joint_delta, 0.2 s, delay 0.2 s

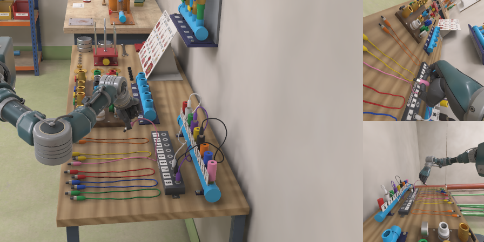R joints 77 55 -75 118 82 -58 -28, 502 -74 146, 34 -8 -94, 12 99 -4, 2, tips 18 34 107, 19 58 109, 7 46 62, -10 43 56, -22 43 50. Torso joints 646. Base. Camera 369 -1564 915, 18 88 -44, 98 -18 5

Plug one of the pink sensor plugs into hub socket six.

R513447494437334564496498t504526482i505475480m500499501r500500500l501499500 B500500500
